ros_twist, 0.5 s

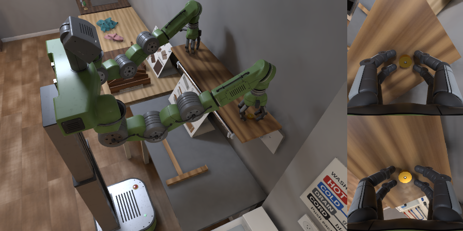R 688 -300 1331, 6 -1 -100, 89 -46 6, 39, tips 19 -27 146, 18 28 146, -18 28 147, -18 -28 147. L 688 300 1331, 6 1 -100, 74 67 5, 38, tips 18 27 147, 18 -27 147, -18 -27 146, -18 27 147. Base. Camera 67 -849 2144, 27 62 -74, 92 -39 0

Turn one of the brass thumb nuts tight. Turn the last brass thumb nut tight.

right_twist: {linear: {x: 0.006, y: -0.005, z: 0.001}, angular: {x: -0.14, y: 0.01, z: 2.08}}
right_gripper: {position: 0.039}
right_thumb: {thumb_x: 0.000, thumb_y: 0.000, thumb_z: 0.000}
right_index: {index_x: 0.000, index_y: 0.000, index_z: 0.000}
right_middle: {middle_x: 0.000, middle_y: 0.000, middle_z: 0.000}
right_ring: {ring_x: 0.000, ring_y: 0.000, ring_z: 0.000}
left_twist: {linear: {x: 0.008, y: 0.004, z: 0.001}, angular: {x: -0.11, y: -0.04, z: 2.06}}
left_gripper: {position: 0.038}
left_thumb: {thumb_x: 0.000, thumb_y: 0.000, thumb_z: 0.000}
left_index: {index_x: 0.000, index_y: 0.000, index_z: 0.000}
left_middle: {middle_x: 0.000, middle_y: 0.000, middle_z: 0.000}
left_ring: {ring_x: 0.000, ring_y: 0.000, ring_z: 0.000}
cmd_vel: {linear: {x: 0.000, y: 0.000}, angular: {z: 0.000}}
